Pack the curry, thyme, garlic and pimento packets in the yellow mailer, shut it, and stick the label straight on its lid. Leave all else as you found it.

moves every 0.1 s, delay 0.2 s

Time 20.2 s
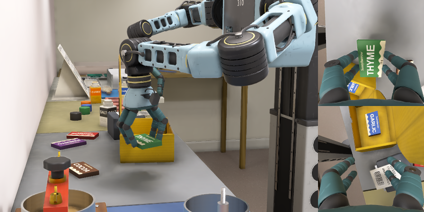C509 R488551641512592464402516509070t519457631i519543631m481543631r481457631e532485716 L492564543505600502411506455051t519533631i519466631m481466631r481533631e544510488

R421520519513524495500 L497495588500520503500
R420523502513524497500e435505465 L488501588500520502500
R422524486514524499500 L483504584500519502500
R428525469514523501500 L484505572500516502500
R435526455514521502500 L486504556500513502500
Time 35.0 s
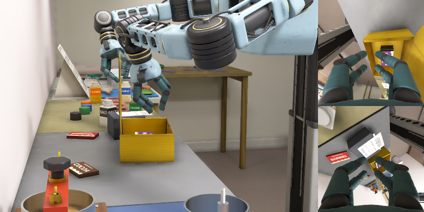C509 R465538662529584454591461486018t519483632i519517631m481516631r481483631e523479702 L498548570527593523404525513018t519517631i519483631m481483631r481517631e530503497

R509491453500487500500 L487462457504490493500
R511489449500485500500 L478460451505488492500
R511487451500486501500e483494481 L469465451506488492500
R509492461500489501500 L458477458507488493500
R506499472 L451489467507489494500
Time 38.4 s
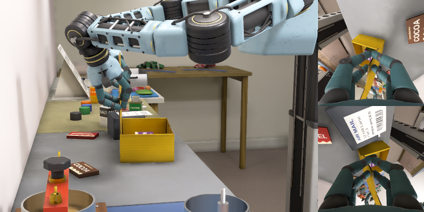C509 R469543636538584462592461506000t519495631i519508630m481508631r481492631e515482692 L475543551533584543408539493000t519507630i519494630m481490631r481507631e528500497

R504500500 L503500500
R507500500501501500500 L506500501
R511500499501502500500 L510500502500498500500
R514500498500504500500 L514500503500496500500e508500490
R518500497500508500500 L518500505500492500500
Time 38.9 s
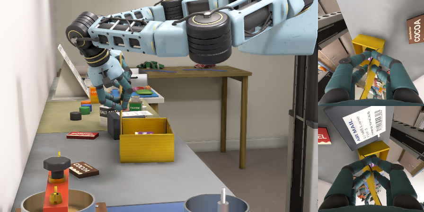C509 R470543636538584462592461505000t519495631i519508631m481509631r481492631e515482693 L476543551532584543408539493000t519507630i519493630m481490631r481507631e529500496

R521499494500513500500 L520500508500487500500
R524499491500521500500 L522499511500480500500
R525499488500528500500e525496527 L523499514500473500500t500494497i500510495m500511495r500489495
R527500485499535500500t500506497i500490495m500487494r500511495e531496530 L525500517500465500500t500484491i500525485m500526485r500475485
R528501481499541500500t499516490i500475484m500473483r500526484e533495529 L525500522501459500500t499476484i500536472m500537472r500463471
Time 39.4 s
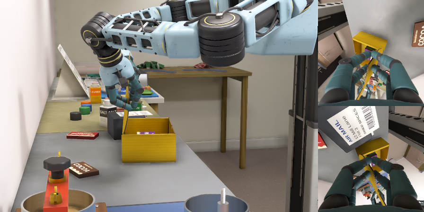C509 R476543634531585457592461491000t519495631i519508631m481509631r481492631e520481699 L482543553525585547410538479000t519507630i519493630m481490631r481507631e534501491

R527502477499545500500t498524483i500463472m500463471r500539471e531494525 L525501526502455500500t498476484i500536472m500537472r500463471
R526503476499545500500t498524483i500462471m500463470r500540469 L523502528502455500500m500536472
R524504476499542500500t499523484r500538470 L521504528502458500500
R523506476498538500500r500538471 L520506528502463499500t500477485
R522508478498531499500i500463471m500463470 L519508526502470499500m500537471
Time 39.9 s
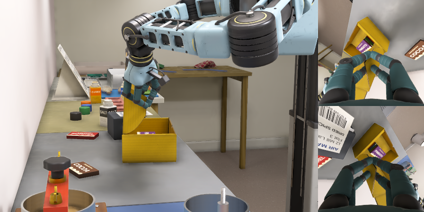C509 R486544627500585448570463439000t519498629i519507630m481506631r481492630e535479712 L490544561492585552439537430000t518504629i519495630m481492631r481506630e549500479

R521511480498523498500 L518510523502477498500
R520513485499514495500 L518513518502486496500m500538470
R519516489499506493500 L518516513502494494500t500478485i500535472
R519519495499501492500m500461468 L518519508502499492500t500483489i500528479m500533477r500470480
R518521499499499491500t499520486i500466474m500463471r500535475 L518521504502502491500t500489493i500520486m500526484r500478487
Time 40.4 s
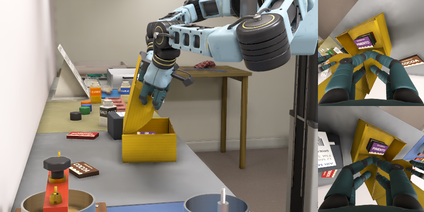C509 R493547622485585450545461420000t519498629i519507630m481508632r481493629e537480713 L497547568477585548466539414000t519504629i519495630m481489632r481505629e552502479

R517523503499498491500t499514491i500473482m500469479r500528483 L517523501502502490500t499496497i500511493m500518491r500486494
R515524505500498490500t499508495i500482490m500477487r500519491 L515524497502502490500t499502500i500501499m500508496r500496500
R512523507500498491500t500502499i500492496m500486493r500510497 L512523494501502491500t500503501i500498500m500506497r500499501
R509520508500498492500t500497501i500500499m500494497r500502501 L509520492501502493500t500503501
R506514507m500493497 L506513493
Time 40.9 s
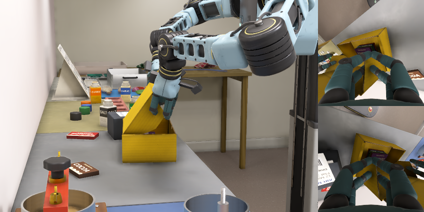C509 R500555623494586450540456420000t519496629i519507630m481510632r481495628e538482713 L504555568488586549471544415000t519508629i519494629m481488632r481505629e554504479

R503509505i500500499 L503508496500501497500t500490495i500515492m500521489r500484492
Lt500480488i500528480m500535477r500470479
Rt500510494i500485492m500477488r500517491 Lt500476485i500533474m500541470r500465472
Rt500519487i500471480m500463475r500530479 Lt500483490i500525482m500534478r500471480
Rt500521485i500469476m500460470r500533475 Lt500489494i500517489m500527485r500478487
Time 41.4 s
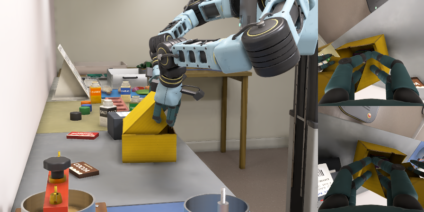C509 R501558624498586450540454420000t519495629i519508629m481511632r481495630e538483713 L505558567491586549472545416000t519506628i519496627m481489631r481505629e555504478

Rt500514491i500477485m500467479r500526483 Lt500496498i500508496m500518492r500487494
Rt500507496i500486492m500476487r500518490 Lt500502501i500498501m500508497r500496499
Rt500500499i500496497m500485493r500509496 Lt500504502i500495502m500506498r500499500
Rt500496502i500504501m500492497r500502500
L500501499t500501500i500499500m500509497r500497499
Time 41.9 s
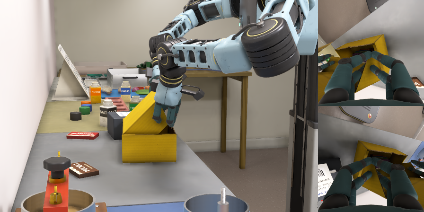C509 R501558624498587450539455420000t519495628i519507628m481511632r481495629e538483713 L505558567491586549472545416000t519509629i519494629m481487632r481505629e555504478

Lt500488494i500517490m500525487r500481490
Rt500507497i500489495m500479491r500513494 Lt500478487i500531478m500537475r500469478
Rt500518489i500473483m500465478r500527482 Lt500477485i500532474m500541469r500465472
Rt500524484i500466474m500457467r500535472 Lt500484491i500523484m500534478r500472481
Rt500517489i500476483m500464476r500529480 Lt500491495i500514491m500526486r500479488
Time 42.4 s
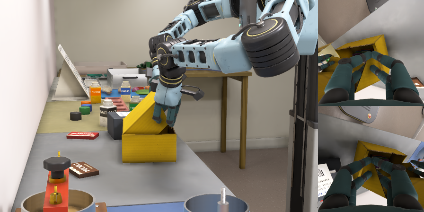C509 R501558624498587450539455420000t519495628i519506627m481511632r481495630e538483713 L505559566491587549472545415000t519506628i519496627m481489631r481504629e555504478

Rt500510494i500484490m500472484r500521487 Lt500497499i500505497m500517492r500488494
Rt500503498i500493497m500481491r500512494 Lt500504501i500496501m500508497r500497499
Rt500497501i500503501m500490496r500503499 Lt500505502i500495502m500506498r500499500
Rt500496502i500505502m500492497r500501500
Lt500496498i500506497m500516493r500491496
Rt500505498i500493497m500483492r500510495 Lt500483491i500523486m500531482r500477485
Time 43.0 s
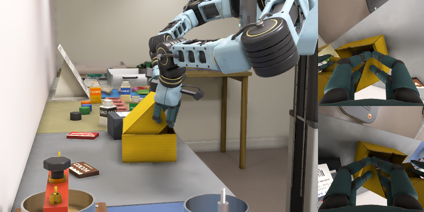C509 R501558624498587450539455420000t519494628i519507628m481511632r481495629e538483713 L505559566491587549472545415000t519509629i519493628m481487632r481504629e555504478

R500501501t500517491i500477486m500468481r500524485 Lt500474484i500534474m500542469r500466472
Rt500525483i500465473m500457467r500535472 Lt500481489i500527481m500538474r500469477
Rt500520488i500472480m500461472r500532477 Lt500487493i500518488m500531482r500476485
Rt500513492i500480487m500468480r500525484 Lt500494497i500510494m500522489r500484491
Rt500507497i500489494m500476488r500517491 Lt500500501i500501500m500513495r500493498
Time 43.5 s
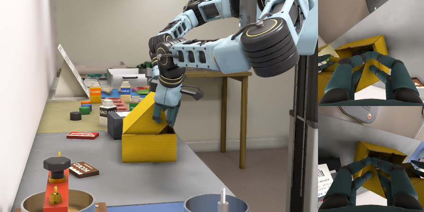C509 R501558624498587450539455420000t519496627i519506627m481511632r481495629e538483713 L505559566492587549472545415000t519506627i519497626m481488631r481504629e555504478

Rt499500500i500498499m500486494r500508497 Lt500505503i500494503m500506498r500499501
Rt500496502i500505502m500492497r500501500 Lt500504502
Lr500499500
Lt499489494i500515491m500524488r500483490
Rt500510495i500485492m500475487r500517491 Lt499478487i500530479m500537476r500470478
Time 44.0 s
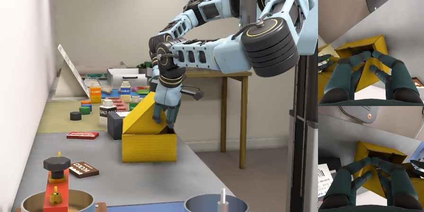C509 R501558624498587450539455420000t519493629i519509628m481512632r481495629e538483713 L505559566492587549472545416003t519511630i519491629m481486632r481504630e555504478

Rt500521487i500470480m500462474r500530479 Lt500476485i500533474m500542469r500466472
Rt500523484i500467474m500457467r500535472 Lt500484491i500523484m500535478r500473480
Rt500516490i500476484m500464476r500528480 Lt500491496i500515492m500527486r500480488
Rt500509495i500485491m500472484r500521488 Lt500497499i500506497m500518492r500489494
Rt499503499i500494497m500481491r500512494 Lt500503502i500496502m500508497r500498499
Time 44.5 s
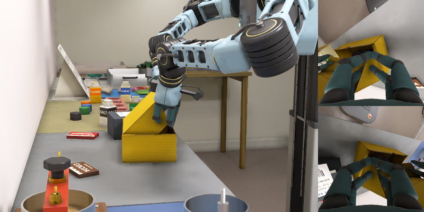C509 R501558624498587450539455420000t519496627i519505627m481511632r481495629e538483713 L505559566492587549472545415000t519506627i519496626m481488631r481503629e555504478

Rt500497502i500503502m500490496r500503499 Lt500504502i500495502m500507498r500499500
Rt500496502i500505502m500492497r500501500 Li500495502r500499500
Li500498501r500499500
Rt500503499i500495498m500485494r500508497 Lt500503501i500496502m500503498r500504501
Rt500512495i500483492m500475487r500518491 Lt500509501i500490502m500497499r500512502
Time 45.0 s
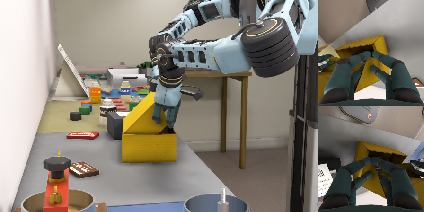C509 R501558624498587450539455420001t519492629i519510628m481512632r481495629e538483713 L505559566492587549472545416003t519510630i519491629m481486632r481504629e555504478

Rt500515493i500480490m500472485r500520489 Lt500512501i500486502m500493499r500516502
Rt500508497i500489495m500478489r500514493 Lm500493499r500513501
Rt500501500i500499500m500488495r500505498 Lm500494499
Rt500498501i500503502m500492497r500501500 Lt500501500i500498500
Lm500497500
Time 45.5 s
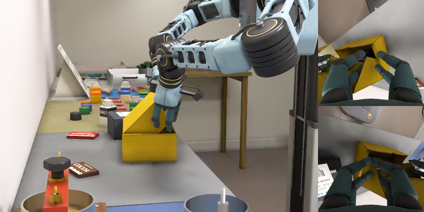C509 R501558624498587450539455420000t519495629i519507628m481511632r481495629e538483713 L505559566492586550472546416028t519523631i519478631m481479631r481520631e555504478

Rr500502500 L503499501t500499500
Rt500502499i500497498m500488495r500505498 L511498502
Rt500507497i500491495m500483492r500510495 L521496503500500499500i500501500
Rt500508497i500489495m500481491r500512494 L532493503t500499500m500501500
Rt500503499i500495498m500486494r500508497 L537491502
Rt500499501i500501501m500492497r500502500 L535491495500500499500i500501500m500502500
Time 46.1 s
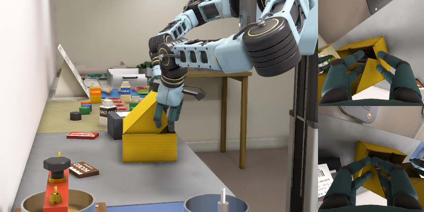C509 R501558624498586450539454420000t519494629i519507628m481511632r481495629e538483713 L507558567492586550472546416028t519522631i519478631m481477631r481521631e556504478

L527492486
L516495474
Rt500502499i500497499m500489496r500505499 L505496466500501500500t500496500i500504500m500504500r500496500
Rt500506497i500491496m500483493r500510496 L491489466498505501500t500499500i500502500m500501500r500498500
Rt500507497i500489495m500481492r500512495 L477478472496512502500t500495499i500507499m500506499r500492498
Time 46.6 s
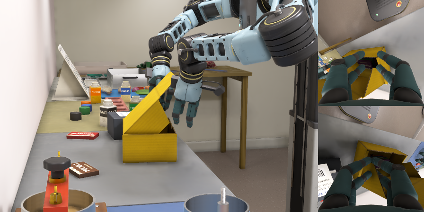C509 R501558624498587450539455420000t519494630i519509629m481511632r481495629e538483713 L519555562493586550472546416026t519521631i519479631m481479631r481521631e566495471

Rt500503499i500495498m500486494r500507497 L460464482492522503500t500499500i500501500m500500501r500499500
Rt500499501i500501501m500492497r500502500 L447453494490531505500t500496499i500505499m500505499r500494499e447514520
L440451511489538505500t500501500i500500501m500499500r500501500e424518535
L439455528489542505500t500497499i500506498m500506498r500495498
Rt500502498i500497498m500489495r500505498 L445468548488543504500t500501501i500498501m500500501r500502501
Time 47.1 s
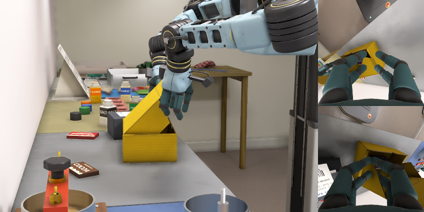C509 R501558624498587450539455420000t519494630i519508629m481511632r481494630e538483713 L507545553500590544452538421016t519516630i519484630m481483631r481515630e556495474

Rt500506497i500491496m500483493r500510496 L453481565487543504500
Rt500507496i500489494m500482491r500512494 L464496578486543504500m500498501
Rt500503499i500495498m500487494r500507497 L474507585486542504500
Rt500499500i500501500m500492497r500502499 L485517587486540503500r500501500
L495523582487536502500
